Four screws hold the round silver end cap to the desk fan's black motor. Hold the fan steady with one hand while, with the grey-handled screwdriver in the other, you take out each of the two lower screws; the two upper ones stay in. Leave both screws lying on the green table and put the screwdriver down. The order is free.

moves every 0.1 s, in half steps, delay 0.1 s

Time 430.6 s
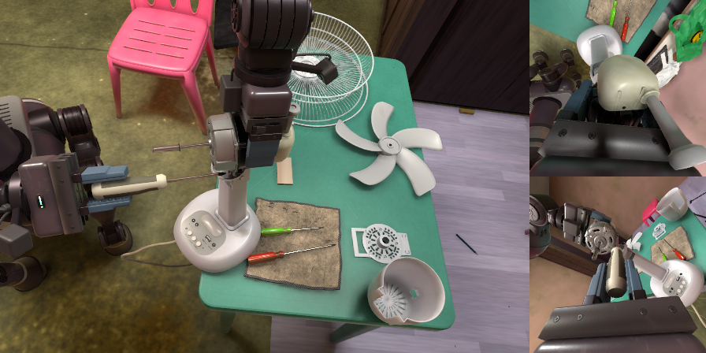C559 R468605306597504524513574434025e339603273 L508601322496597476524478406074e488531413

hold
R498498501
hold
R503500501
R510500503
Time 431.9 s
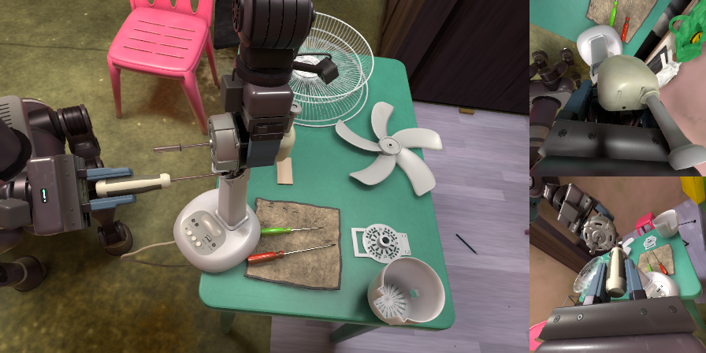C559 R469606306597504524520538410025e340601273 L508601322495597476525478406074e488531413

R507496497381494472500
R510496498379494471500
R510494498379494471500
R508494499379494471500
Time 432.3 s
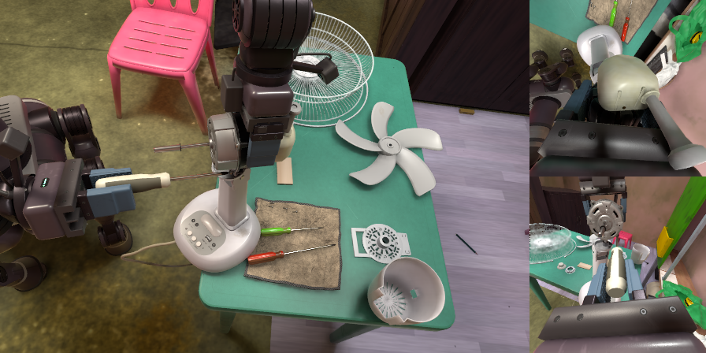C559 R469606305597504524523455414025e341597271 L508601322495597476525478406074e488531413

R508492499379494471500e515466490
R509492501380494468500e519456488
R508490503380494470500e522440485
R506490504380494470500e528424484
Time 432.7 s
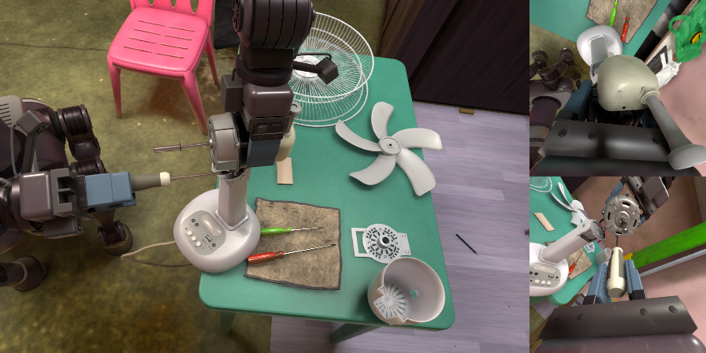C559 R469605304597504525509402480025e342590267 L508601322495597476525478406074e488531413

R506490504379494471500e533412487
R505492502378494469500e537410496
R505492502378494469500e541406505
R505492502380494470500e543406515
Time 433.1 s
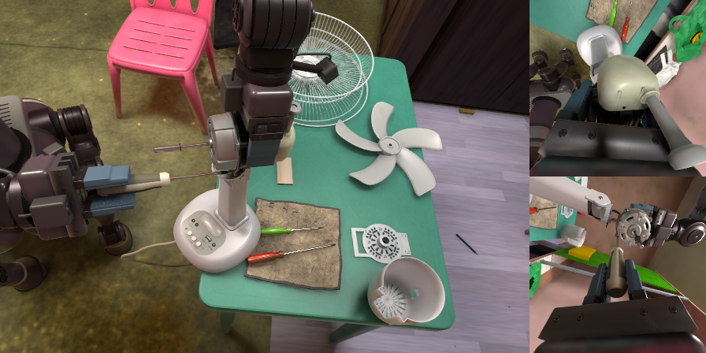C559 R469604305597505525488421561025e348573264 L508601322495597476525478406074e488531413

R507494506380494470500e546414523
R507496508380496468500e547420531
R507498508380496468500e548428539
R507498508380494470500e546434544
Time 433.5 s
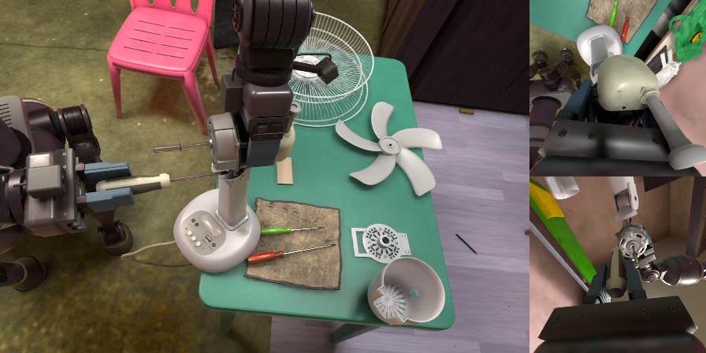C559 R469604305597505525475497597025e356554267 L508601322495597476525477406074e488531413

R507498508393494474500e542444546
R506500509411496477500e536458542
R499500503447498487500 L492496497500502504500
R492498497488498496500 L494496496
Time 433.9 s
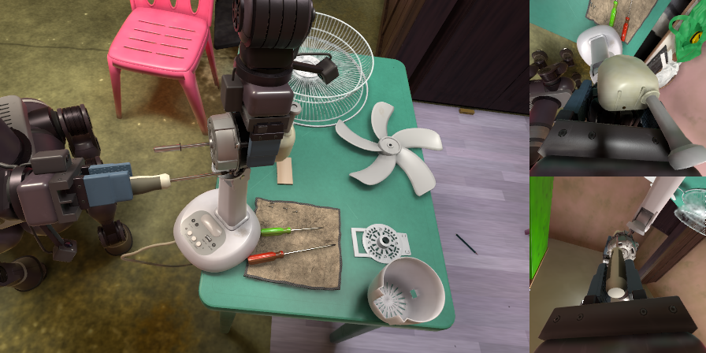C559 R469604307597505524479568570025e363542275 L508601322495597476525477406074e488531413

R492496490542500509500
R494496490588504521500e465542460
R498498490610506527500e460556458 L496496500500500504500
R499496492614506526500e459564462
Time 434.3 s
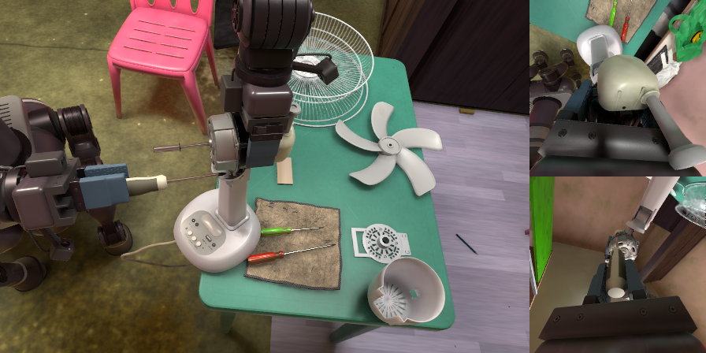C559 R468604306597505524476549584025e360545272 L508601322496597476524478406074e488531413

R499500492616506527500e461572466
R499498492616504527500e461576472
R498500494616504527500e461582479
R499500496616506527500
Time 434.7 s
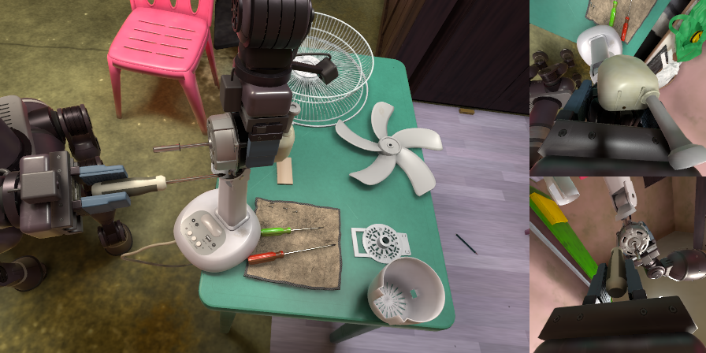C559 R468604304597505525478467592025e352559265 L508601322496597476524477406074e488531413

R500504500614506528500
R500504500614506528500
R500506500614506528500e472588516
R499506498616506527500
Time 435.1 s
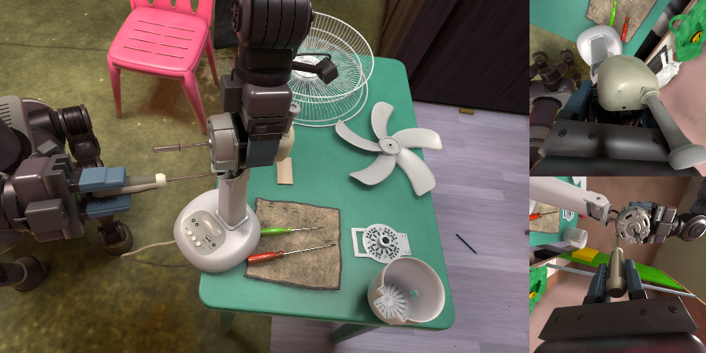C559 R468604304597505525495407537025e344578264 L508601322496597476524477406074e488531413

R500506500615506525500
R499506503614506526500
R497504503614506526500
R498504505614506528500
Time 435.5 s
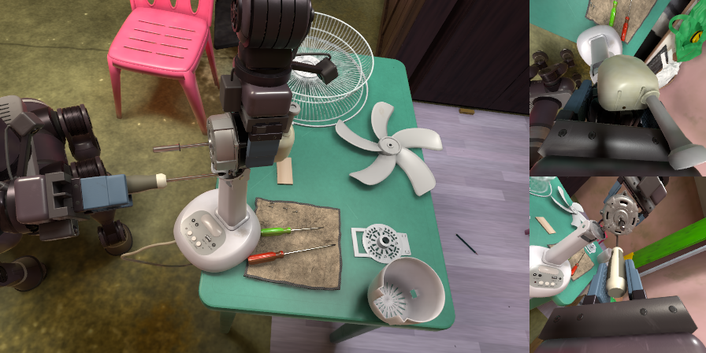C559 R468605303597504524514411456025e340593268 L508601322496597476524477406074e488531413

R496504506614506528500
R498502507614504528500 L497496499
R498502505614504526500
R498500505614506526500
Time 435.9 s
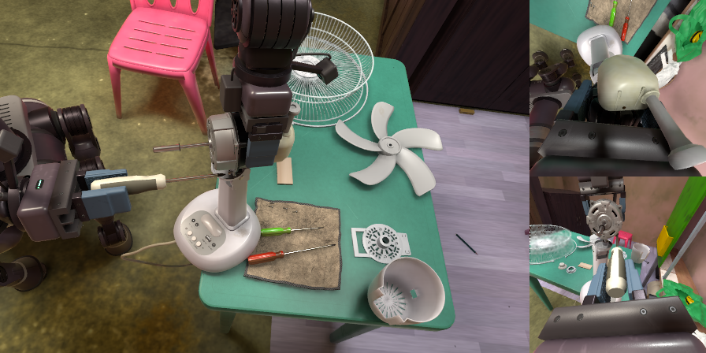C559 R468606304597504524524477406025e339598271 L508601322496597476524477406074e488531413

R498498505612506528500
R498496505608504528500
R499496503584504521500e499506503
R499498503555504513500
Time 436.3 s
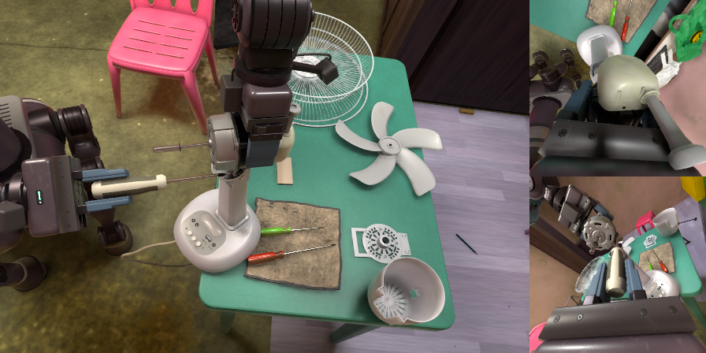C559 R468606306597505524517557419025e339601273 L508601322496597476524478406074e488531413

R499498503527502504500
R498498501509500501500
hold
hold
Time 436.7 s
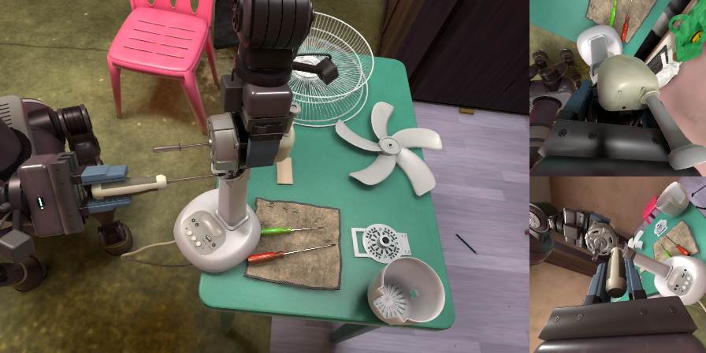C559 R467606306597504523512576437025e338603273 L508601322495597476524478406074e488531413

R503498503
R509498505 L495496498
R511496506 L493496498
R510498503497500499500 L490496497498502507500
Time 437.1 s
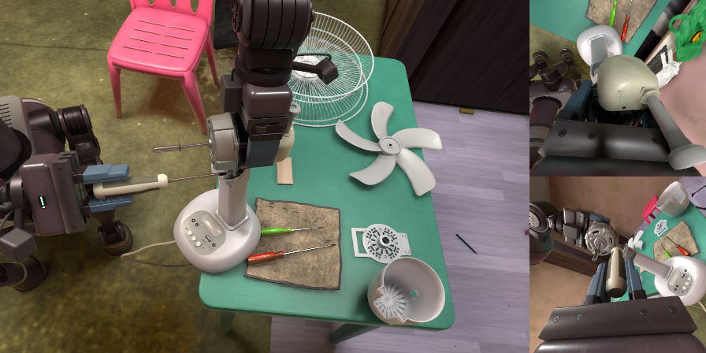C559 R468605306597505524512576436025e339602274 L508601322496597476524478406074e488531413

R508498503480498493500
R507500502456498487500
R507498502428496481500
R508498499407496477500
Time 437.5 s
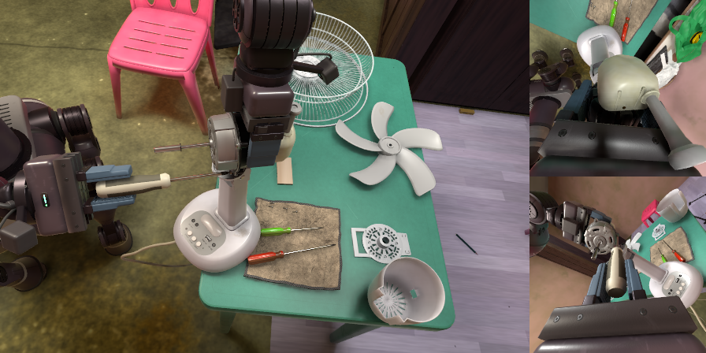C559 R469606306597504524515566426025e340602274 L508601322495597476525478406074e488531413

R508498499392494472500
R508498499385494470500
R508496499380494470500
R508494499380494468500
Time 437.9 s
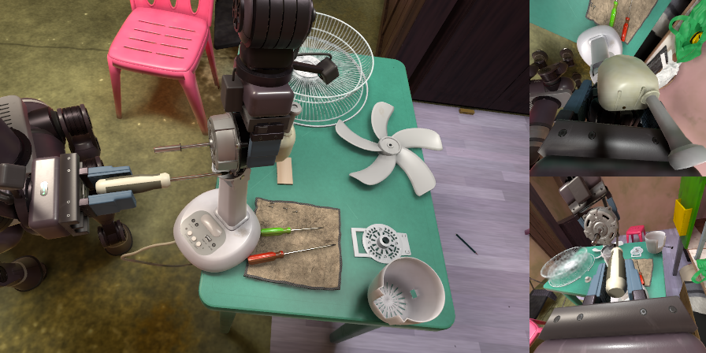C559 R469606305597504524524497403025e340599272 L508601322495597476525478406074e488531413

R508492499380494468500e513476495
R508490499380494468500e514470492
R509490501378494469500e515466490
R508488503380494468500
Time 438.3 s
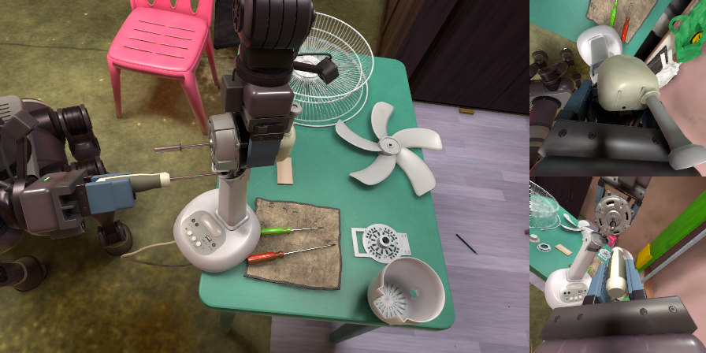C559 R469606304597505524518421441025e342593269 L508601322495597476525478406074e488531413

R508488503380494468500
R506486504380494468500e527428487
R506488504380494468500e533414491
R506488504380494468500e536408499
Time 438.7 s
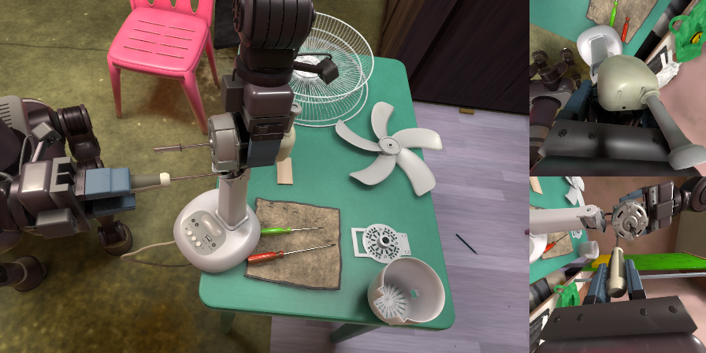C559 R469604304597505524499403522025e345581265 L508601322495597476525478406074e488531413

R506490504380492468500e539412506
R507492506379494466500e543414515
R506494509379494466500e544420523
R506494509380494468500e545424532
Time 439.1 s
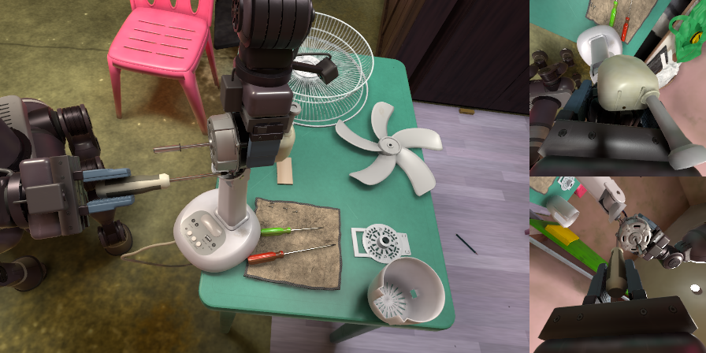C559 R469604305597505525480455587025e352562265 L508601322495597476525478406074e488531413

R506496509378494469500e545428538
R506498510380494470500e546436544
R508498510395494473500e542448546
R507498508412494479500e533460541
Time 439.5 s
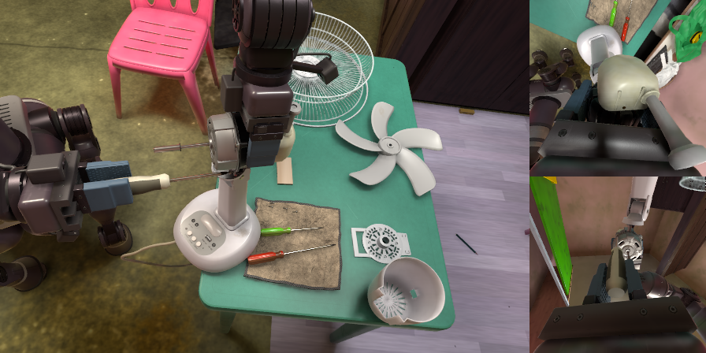C559 R469604306597505524476540588025e360547271 L508601322495597476525477406074e488531413

R499500503447496485500e518476523 L490496497500502504500
R490500497487498494500 L492496497
R491498495542500509500 L497496497500502504500
R496494491586504522500
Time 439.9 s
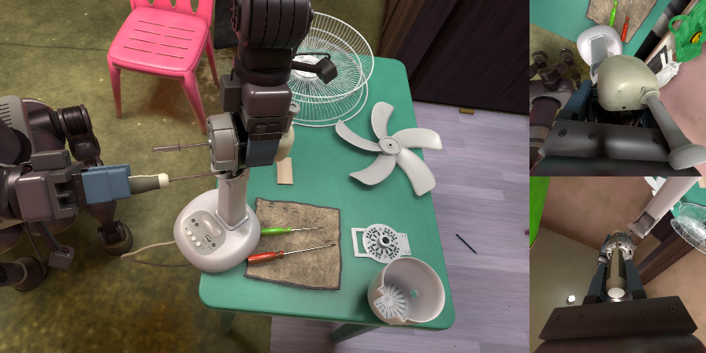C559 R468604307597505524480573566025e364541276 L508601322496597476525477406074e488531413

R498496490610506527500e459556456
R498496490615506525500e459562462
R499498492615504525500e460568469
R499500492616504527500e459576473
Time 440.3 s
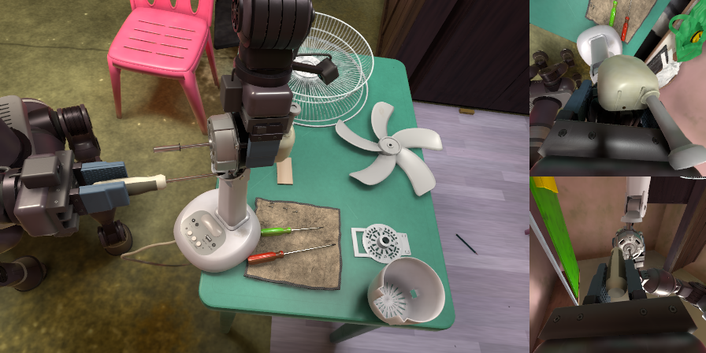C559 R468603305597505524475509596025e356551268 L508601322496597476524478406074e488531413

R498500494614504528500e461580479
R499502496614506528500
R500504500616506527500
R500504500616506527500e467594504
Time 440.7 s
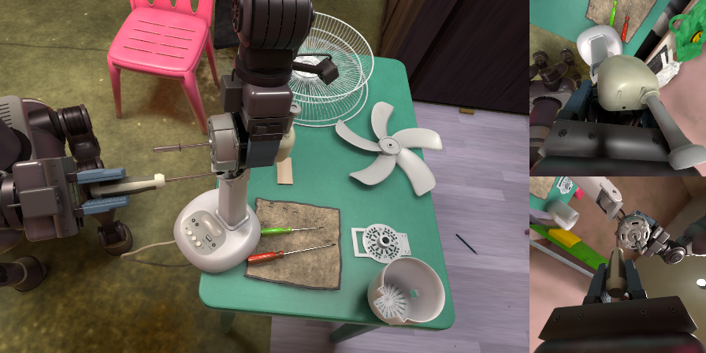C559 R468603304597504525485431571025e348568263 L508601322495597476524478406074e488531413

R500506500614504528500
R500504500614504528500
R500506500614506528500
R499506503614506528500
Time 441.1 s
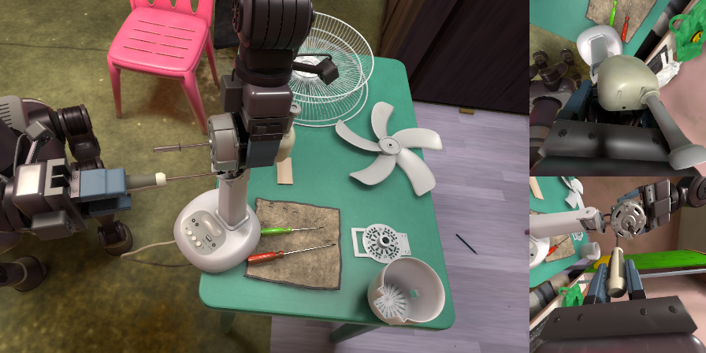C559 R468605304597504525505400496025e342587265 L508601322495597476524478406074e488531413

R497506503614506528500
R497504503614506526500
R498502505614506526500
R498502507614504528500
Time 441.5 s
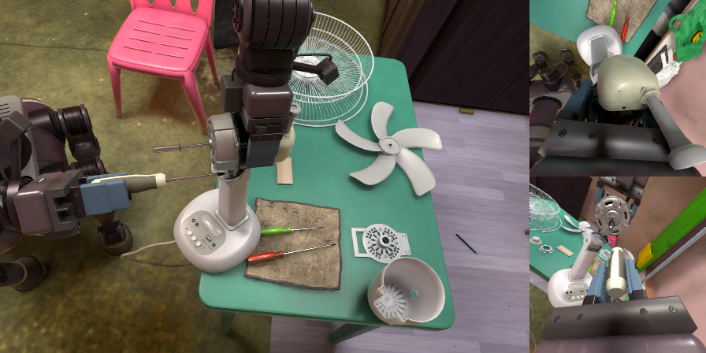C559 R468606304597504524521438424025e340596269 L508601322495597476524478406074e488531413

R498500507614504528500
R498500505614506528500
R496498506614506528500e497514508
R498496505609504525500
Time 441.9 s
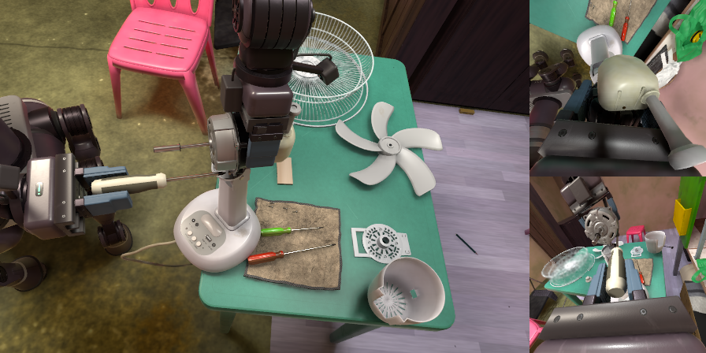C559 R468606305597504524523519404025e339600272 L508601322495597476524478406074e488531413

R499496503583504519500
R498498501555502513500
R498498501526502507500
hold
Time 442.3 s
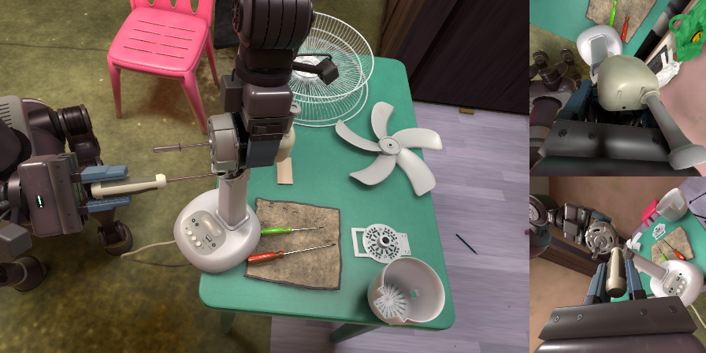C559 R467605306597504524513574434025e338602273 L508601322495597476524478406074e488531413

hold
hold
R504500500
R510500503 L496496500
